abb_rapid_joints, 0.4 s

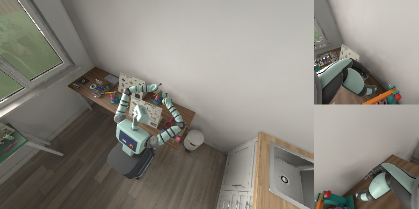R joints 119 58 -66 97 -141 92 -63, 686 -58 256, 44 69 -57, 61 -70 -37, 23, tips 12 15 105, 13 64 106, 6 36 62. L joints 155 45 -110 76 -130 112 -73, 691 130 320, 57 -11 -82, -17 -98 2, 30, tips 13 -18 104, 18 -61 106, 4 -61 105. Torso joints 73. Base. Camera -136 -434 1370, 49 31 -82, 56 -83 2
T_ROB_R: MoveAbsJ [118.7,58.0,-66.1,97.4,-141.1,91.9,-62.6], vmax, fine, tool0;
T_ROB_R: g_MoveTo 23.0;
T_ROB_R: Set_thumb [12.3,14.6,104.8];
T_ROB_R: Set_index [12.6,64.1,105.8];
T_ROB_R: Set_middle [5.6,36.3,62.2];
T_ROB_L: MoveAbsJ [154.7,45.4,-110.3,76.0,-129.6,112.3,-72.6], vmax, fine, tool0;
T_ROB_L: g_MoveTo 30.4;
T_ROB_L: Set_thumb [12.7,-17.8,104.4];
T_ROB_L: Set_index [17.7,-61.1,105.6];
T_ROB_L: Set_middle [3.7,-60.5,105.2];
Set_torso [72.5];
Set_base [0.0,0.0,0.0];

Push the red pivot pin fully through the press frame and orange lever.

T_ROB_R: MoveAbsJ [132.4,62.7,-77.2,104.3,-145.8,112.4,-64.9], vmax, fine, tool0;
T_ROB_R: g_MoveTo 23.1;
T_ROB_R: Set_thumb [12.4,14.7,104.8];
T_ROB_R: Set_middle [5.6,36.4,62.4];
T_ROB_L: MoveAbsJ [154.7,45.3,-110.4,75.9,-129.5,112.3,-72.7], vmax, fine, tool0;
T_ROB_L: g_MoveTo 30.3;
T_ROB_L: Set_thumb [12.9,-17.2,104.3];
T_ROB_L: Set_index [17.7,-61.3,104.9];
